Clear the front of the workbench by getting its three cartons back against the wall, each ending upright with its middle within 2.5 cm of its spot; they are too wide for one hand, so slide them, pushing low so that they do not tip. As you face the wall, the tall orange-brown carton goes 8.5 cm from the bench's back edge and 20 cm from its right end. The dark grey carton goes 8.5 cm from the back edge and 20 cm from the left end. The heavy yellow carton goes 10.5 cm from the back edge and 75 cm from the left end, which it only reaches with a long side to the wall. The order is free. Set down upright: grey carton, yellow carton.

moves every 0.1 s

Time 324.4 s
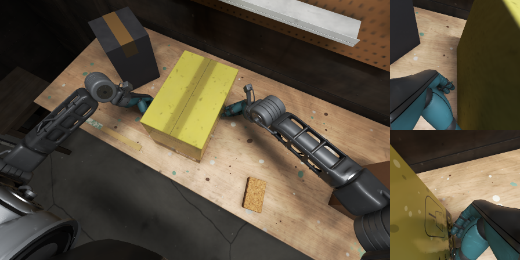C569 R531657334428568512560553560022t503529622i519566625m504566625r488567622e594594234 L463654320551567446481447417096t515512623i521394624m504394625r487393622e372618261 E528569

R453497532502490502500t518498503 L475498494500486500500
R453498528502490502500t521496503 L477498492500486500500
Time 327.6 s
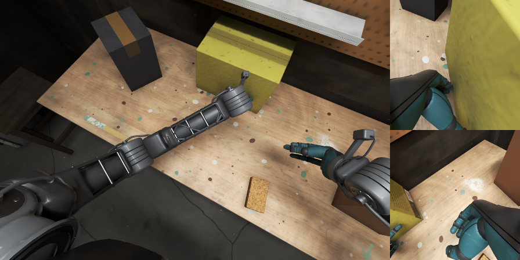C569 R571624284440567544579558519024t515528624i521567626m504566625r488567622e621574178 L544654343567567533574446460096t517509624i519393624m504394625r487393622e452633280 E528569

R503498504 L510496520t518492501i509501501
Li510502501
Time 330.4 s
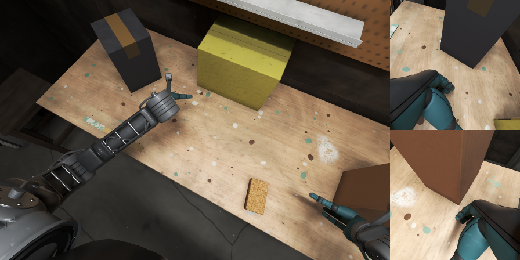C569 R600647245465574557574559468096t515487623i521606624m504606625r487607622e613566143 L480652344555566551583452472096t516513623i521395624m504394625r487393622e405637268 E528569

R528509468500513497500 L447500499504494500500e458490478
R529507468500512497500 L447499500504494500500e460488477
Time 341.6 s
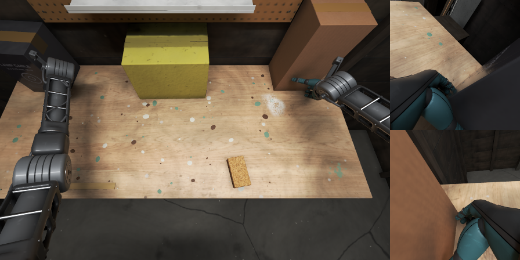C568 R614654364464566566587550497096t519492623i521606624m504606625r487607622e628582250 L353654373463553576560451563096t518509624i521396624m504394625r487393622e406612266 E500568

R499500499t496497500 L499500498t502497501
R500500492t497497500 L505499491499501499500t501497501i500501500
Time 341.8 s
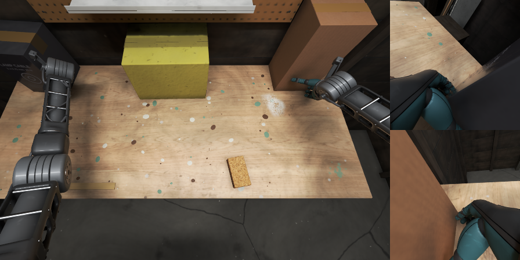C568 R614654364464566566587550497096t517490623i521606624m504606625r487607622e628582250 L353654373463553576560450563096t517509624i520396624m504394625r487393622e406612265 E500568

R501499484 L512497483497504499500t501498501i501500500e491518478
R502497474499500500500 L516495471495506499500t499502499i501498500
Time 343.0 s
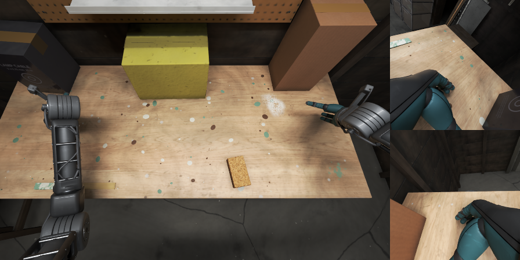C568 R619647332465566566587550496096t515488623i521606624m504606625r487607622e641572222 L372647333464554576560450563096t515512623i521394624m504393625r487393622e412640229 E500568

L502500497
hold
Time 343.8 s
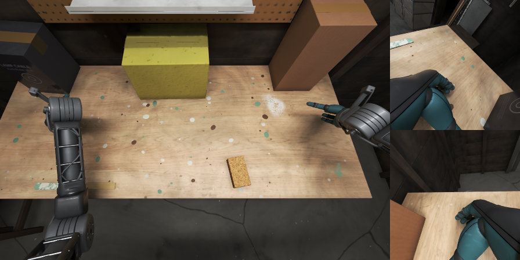C568 R619647332464566566587550496096t515488623i521606624m504606625r487607622e641572221 L373647332464553576559450563096t515512623i521394624m504393625r487393622e413640228 E500568

hold
hold
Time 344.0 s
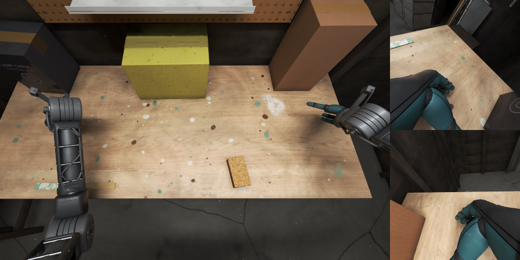C568 R619647332464566566587550496096t515488623i521606624m504606625r487607622e641572221 L373647332464553576559450563096t515512623i521394624m504393625r487393622e413640228 E500568

hold
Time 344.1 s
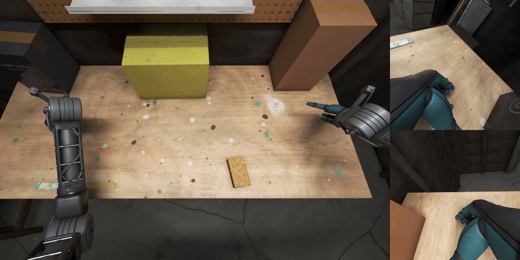C568 R619647332464566566587550496096t515488623i521606624m504606625r487607622e641572221 L373647332464553576559450563096t515512623i521394624m504393625r487393622e413640228 E500568

hold
hold
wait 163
done
